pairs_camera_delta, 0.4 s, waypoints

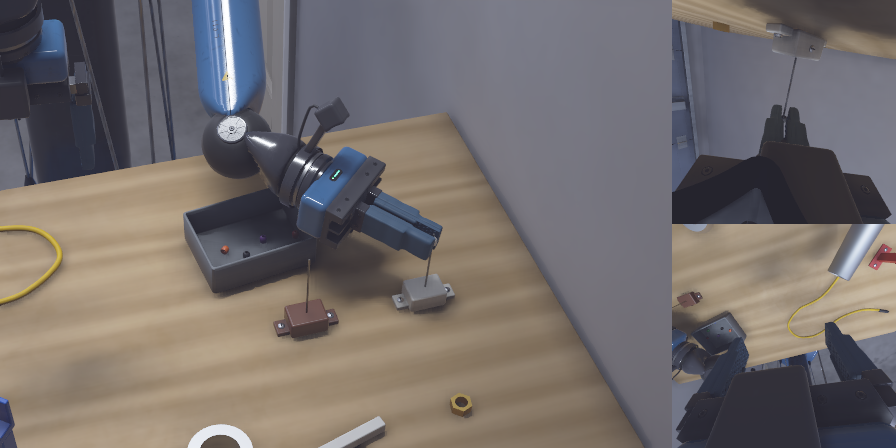R -268 -59 962, -5 69 72, -98 11 -17, 94. L 89 15 1129, 87 45 -23, 48 -61 63, 8. Camera 905, 5 -69 -72

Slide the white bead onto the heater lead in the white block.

R: position x=+0 y=-1 z=+0 | L: position x=+1 y=+1 z=+2 rotation rx=+3.0 ry=-3.7 rz=+3.2 grip=-1
